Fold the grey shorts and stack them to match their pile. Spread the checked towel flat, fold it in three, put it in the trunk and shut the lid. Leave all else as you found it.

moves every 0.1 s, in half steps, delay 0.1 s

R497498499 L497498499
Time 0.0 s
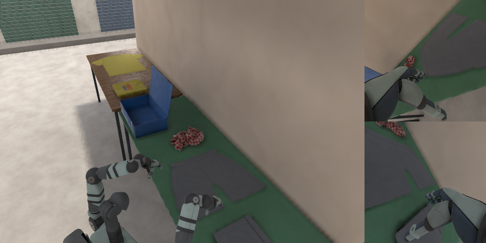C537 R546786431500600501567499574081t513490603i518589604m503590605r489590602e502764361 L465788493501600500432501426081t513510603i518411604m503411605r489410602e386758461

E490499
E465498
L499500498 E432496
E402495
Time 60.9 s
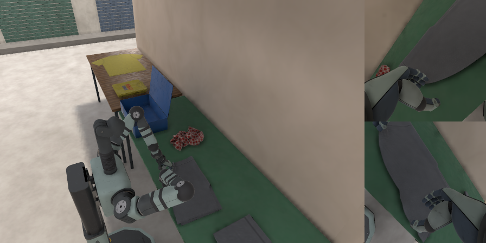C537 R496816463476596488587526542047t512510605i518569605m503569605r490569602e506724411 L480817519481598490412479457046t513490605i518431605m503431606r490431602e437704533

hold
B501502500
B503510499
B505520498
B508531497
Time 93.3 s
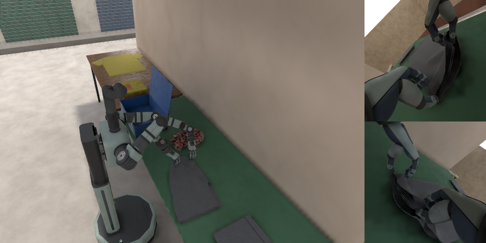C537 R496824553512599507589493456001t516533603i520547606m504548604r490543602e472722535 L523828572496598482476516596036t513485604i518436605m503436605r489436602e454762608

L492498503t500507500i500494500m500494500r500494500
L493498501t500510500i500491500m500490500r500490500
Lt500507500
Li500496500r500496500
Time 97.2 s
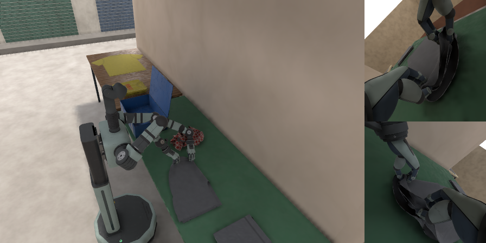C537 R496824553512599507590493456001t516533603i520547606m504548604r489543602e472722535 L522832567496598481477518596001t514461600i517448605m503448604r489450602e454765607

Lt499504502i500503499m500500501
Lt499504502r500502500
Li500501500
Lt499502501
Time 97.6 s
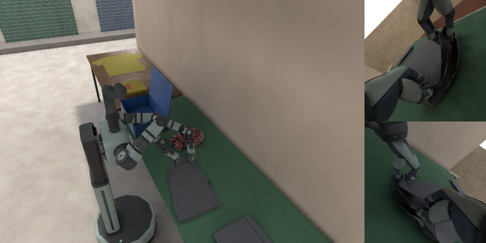C537 R496824553512599507589493456001t516533603i520547606m504548604r489543602e472722535 L522832567496598481477518596005t513467603i518451605m503448605r489452603e454765607

Lt499502500
Lr500501499
Lt499502500
L497500497t499502501i500499500r500499500
Lt499503502i500499501m500500501r500497500
L498500495t500501500i500499500r500499500
L498500495t501492497i500505498m500502499r500502500
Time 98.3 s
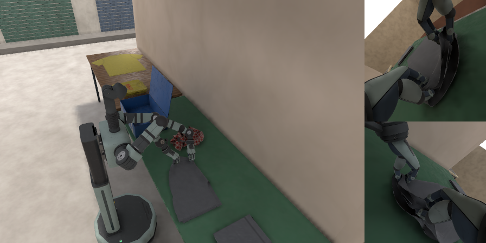C537 R496824553512599507589493456001t516533603i520547606m504548604r489543602e472722535 L522832567496598481477518596008t513470604i518450605m503448605r489451602e454765606

L498500495t502481492i499511496m501506498r500504500
L498500495t502476488i499514494m501507497
Lt502477489i499514495
L495500496i500514494m500505498
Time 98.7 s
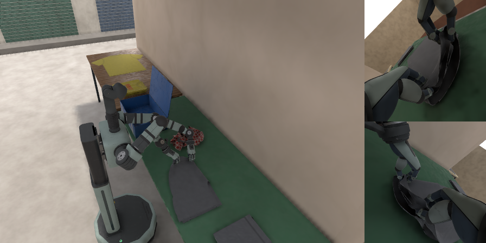C537 R496824553512599507589493456001t516533603i520547606m504548604r489543602e472722535 L523832566496598481477518596001t513465602i517452604m504452604r489454602e454765606

hold
Lt503477488i499516494m500506498r500501500
Lr500502500
Li499516493
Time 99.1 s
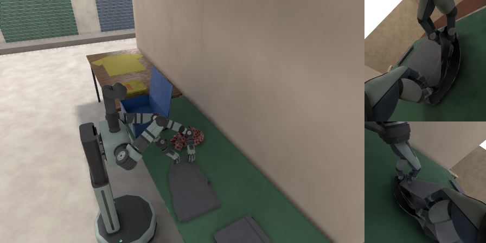C537 R496824553512599507589493456001t516533603i520547606m504548604r489543602e472722535 L522832565496598481477518596000t512465603i515452605m504452604r489455602e454765606

L498500499i501517493m500507497
Lt504476488
Li496516493
Lr500501500
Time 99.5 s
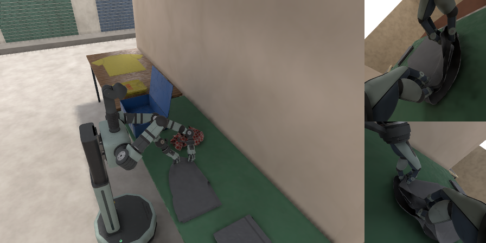C537 R496824553512599507589493456001t516533603i520547606m504548604r489543602e472722535 L523832565496598481477518596000t514464603i523454605m503452604r489456602e454765605

L496498498
R499498497 L496488498t502476487m501507497r500502500
R499496497 L496476498502502501500
R499490497 L498462499
R500484496 L498452499504502502500m500508497
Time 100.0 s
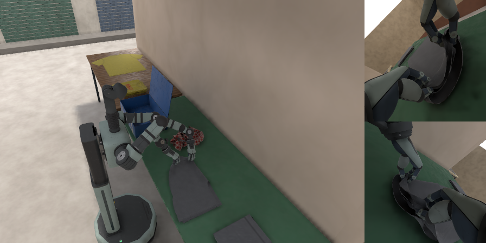C537 R496823553512599507590493456001t516533603i520547606m504548604r489543602e472722535 L523828565495598482477517596000t514464603i523454605m504452605r489458603e454761606

R500478494 L500444500504504500500
R499472493500498500500 L502440496
R501462492498498499500 L501438492500500500500
R503454488496496498500 L501436492498498499500
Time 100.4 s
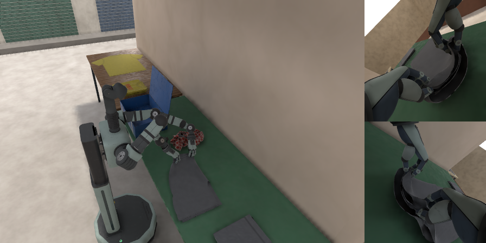C537 R496817551512599507590492457001t516533603i520547606m504548604r489543602e471717531 L524816565495599484479515597000t514464603i523454605m504452605r489458602e454753606

R504444486496496498500 L502438490496496498500
R506436485496496498500e474446469 L503438488496496498500
R507432483496496498500e469444465 L503440488496496498500
R507432483497496497500 L502440490495496496500
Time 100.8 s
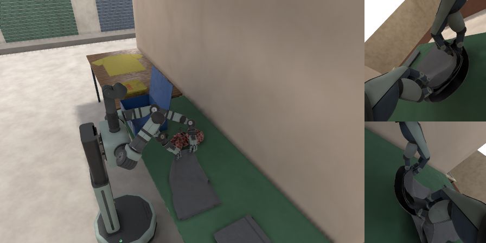C537 R498805548513599505591490460001t516533603i520547606m504548605r489543602e466706525 L525804562496598481476517596000t514464603i523454605m504452605r489458602e453745607

R508434486495494496500 L503440493495494496500
R509436489493492495500 L502438496493490495500
R509438489492488494500 L501440498492488494500
R509440489490486493500 L498440499490486493500
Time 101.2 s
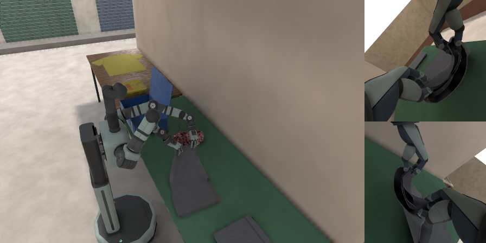C537 R500793546516599502593486465001t516534603i520547606m504548605r489543602e462699518 L526793561500597477472522593000t513464603i523454605m504452605r489458602e452739609

R509442489490486493500 L499440497490486493500
R509442489490486493500 L500440500491486492500
R509440489490486493500 L500442500492486492500
R510440487492486494500 L500442500492486494500e480474522
